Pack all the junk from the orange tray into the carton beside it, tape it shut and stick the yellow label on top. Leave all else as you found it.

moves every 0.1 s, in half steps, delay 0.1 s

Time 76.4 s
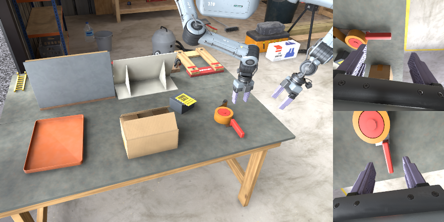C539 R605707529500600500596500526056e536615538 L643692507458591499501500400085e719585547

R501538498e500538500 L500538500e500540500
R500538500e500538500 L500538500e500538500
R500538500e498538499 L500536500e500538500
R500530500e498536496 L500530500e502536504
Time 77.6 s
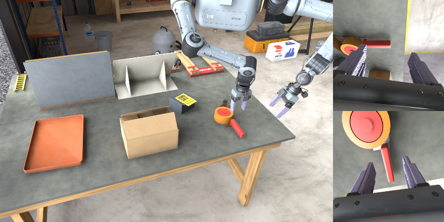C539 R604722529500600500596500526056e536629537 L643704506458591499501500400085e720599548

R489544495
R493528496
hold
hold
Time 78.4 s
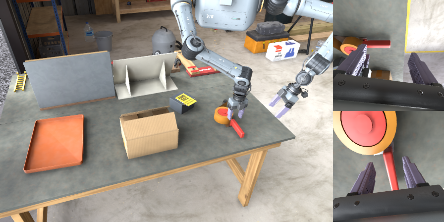C539 R602736528500600500597500526056e537634541 L643704506458591499501500400085e719599548

R500552500e512530526
R499528497
hold
hold
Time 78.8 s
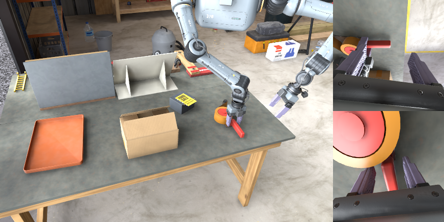C539 R602745528500600500597500526056e540640546 L643704507458591499501500400085e719599548

R499500502500500500460
R499500502500500500460
R500500500500500500460
R501500498500500500460
R500500500500500500462
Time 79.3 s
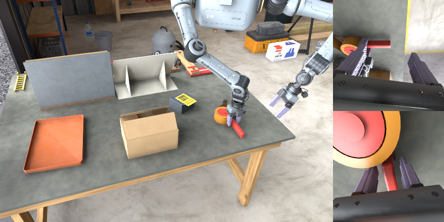C539 R602745528500600500597500526038e540640546 L643704507458591499501500400085e719599548

R500500500
R500496500
R500480500
R500458500
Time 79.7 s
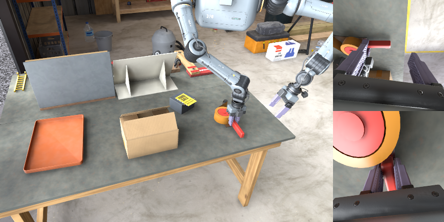C539 R602745528500600500597500526026e540640546 L643704507458591499501500400085e719599548

R501432498
R500422500
R500444500
hold
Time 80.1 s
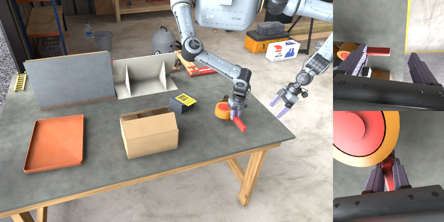C539 R602733528500600499597500526022e535636542 L643704506458591499501500400085e719599548

hold
hold
R479458496502478501500e478472479
R455420493502460501500e449438457
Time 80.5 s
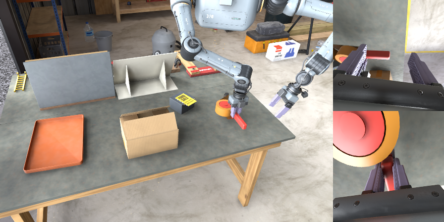C539 R602730528500600499597500526022e535636541 L643704507458591499501500400085e719599548

R427412485497466501500e422420451
R408424485496484500500e406412458
R395432486495496497500e394408469
R392438484493500496500e387422488
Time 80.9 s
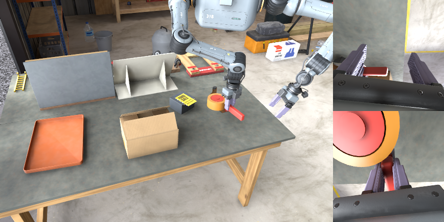C539 R588714526502600497589500546022e519620532 L643704506458591499501500400085e720599548

R389440485492500497500e381442508
R390440483492502497500e379450524
R391442482492502495500e381448536
R390444481492502495500 L491500499
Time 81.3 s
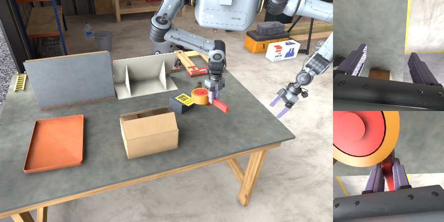C539 R565700523505599490589500545022e492606533 L643704507458591499501500400085e719599548

R388448479490502496500 L453496499499498502500
R387452477489502495500 L412492497500494504500
R385458473485504493500 L393492494500492504500
R385462468482506491500 L392492496501494503500
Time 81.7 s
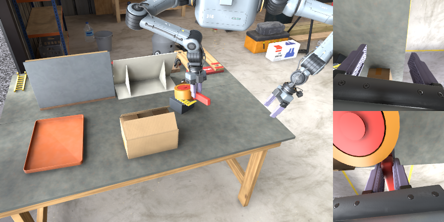C539 R541689518510598481590499544022e466597548 L634703506456590498504499400085e717603544

R386468467480504490500 L393490497501494503500
R383470465480504490500 L392488496498494503500
R382470466480506490500 L392490496498494503500e443544443
R382470466480506490500 L394492495500494504500e436540444
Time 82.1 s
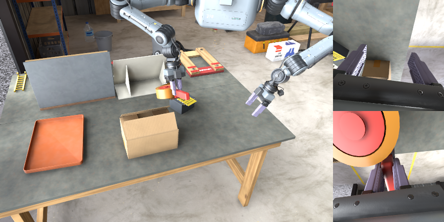C539 R515682511517593466591498542022e446595575 L610701506454589495508499400085e708614533

R383470465480504490500 L394490495500494504500
R381470464480504490500 L393490497500494504500
R383472465480504490500 L392490496500494504500
R383474465479504489500 L393490494500492504500
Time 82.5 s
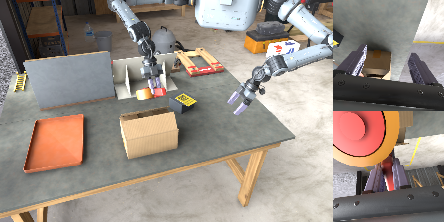C539 R490676503523584452592497539022e438594599 L587699505452587493513499401085e692623521

R382476462474506489500 L394490495498492503500
R381480461472508487500 L393490497498494503500e406522462
R382484459473506486500 L393490497501494503500
R383486457473506486500 L393490494500494504500
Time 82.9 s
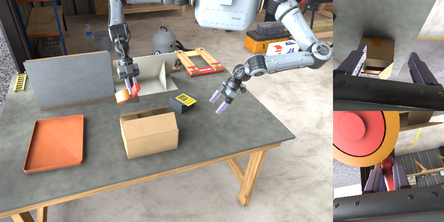C539 R464671495529571436593495536022e437594610 L563697504450586490518499402085e673630513

R383486457472508485500 L393490494500494504500
R384488458472508485500e501518468 L393490497500494504500
R398494460472506485500e505528458 L393488497498492503500
R417500460469506485500e510546447 L394488495498492503500
